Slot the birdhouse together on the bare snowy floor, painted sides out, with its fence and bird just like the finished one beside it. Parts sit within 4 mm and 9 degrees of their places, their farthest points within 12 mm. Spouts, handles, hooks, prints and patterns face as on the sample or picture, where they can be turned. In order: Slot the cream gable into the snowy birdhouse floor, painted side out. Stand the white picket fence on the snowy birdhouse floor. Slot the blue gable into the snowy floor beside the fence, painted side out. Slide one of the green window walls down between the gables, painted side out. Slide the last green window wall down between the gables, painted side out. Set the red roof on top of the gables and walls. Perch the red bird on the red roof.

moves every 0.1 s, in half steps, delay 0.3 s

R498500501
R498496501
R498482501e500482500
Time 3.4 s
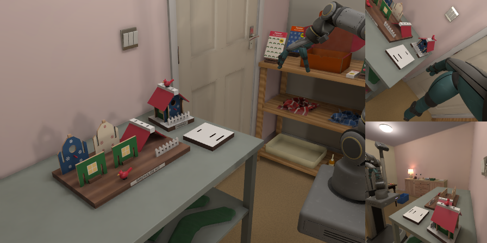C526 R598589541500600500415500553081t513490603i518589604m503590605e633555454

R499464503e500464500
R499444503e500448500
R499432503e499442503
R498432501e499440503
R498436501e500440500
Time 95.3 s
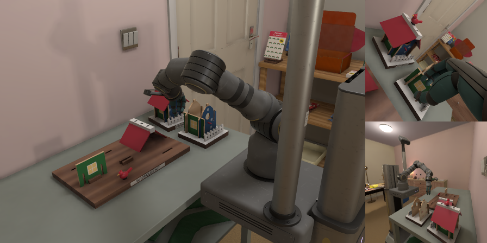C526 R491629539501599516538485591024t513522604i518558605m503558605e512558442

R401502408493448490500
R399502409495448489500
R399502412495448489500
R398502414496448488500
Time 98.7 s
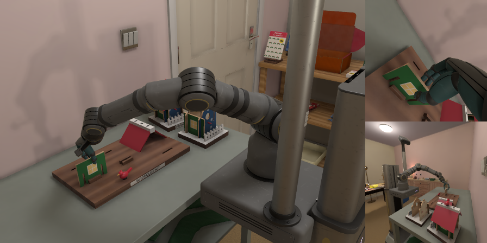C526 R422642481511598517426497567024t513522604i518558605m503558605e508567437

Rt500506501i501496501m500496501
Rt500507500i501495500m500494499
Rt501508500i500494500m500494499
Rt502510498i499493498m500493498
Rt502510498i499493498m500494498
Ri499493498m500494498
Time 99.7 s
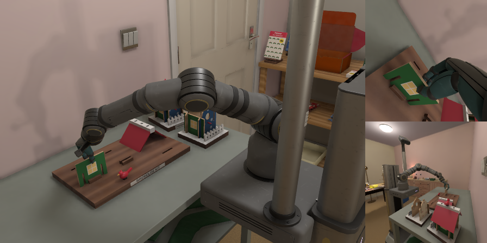C526 R422643481511598517426497567003t514533604i518548604m503548603e508567437

Rt500515494m500492496
Rt499515494i499493498
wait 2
R501488502
R502474504
R505456506500496500500
R513444513500492500500
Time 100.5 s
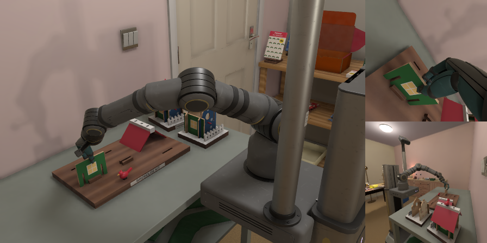C526 R422642481511598517426497567001t513534605i518547605m504547604e508567437

R533444531500482500500
R552448548499472498500
R573454567499462498500
R588458579498454496500
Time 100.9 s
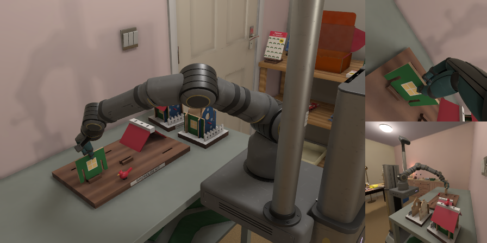C526 R422638482511598518425497566001t513534605i518548605m504547604e509564437

R597458588498448496500
R601458593498446496500
R604456594499446498500
R604452594499446498500
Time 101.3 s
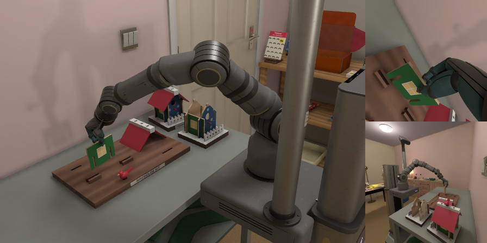C526 R431630490509598519415498552001t513534605i518548605m504547604e518551444

R605448595501446497500
R607444599501446497500
R609444603502446499500
R609444604502444499500
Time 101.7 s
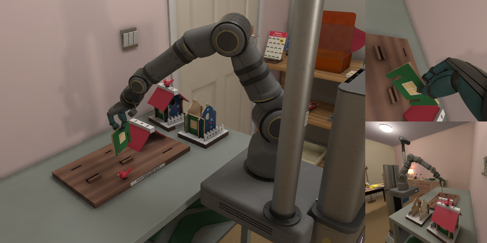C526 R447625504505598519404500527001t513534605i518548605m504547604e532540462

R609446604502444499500
R610446606502444499500
R612448605502446499500
R614450604501446497500
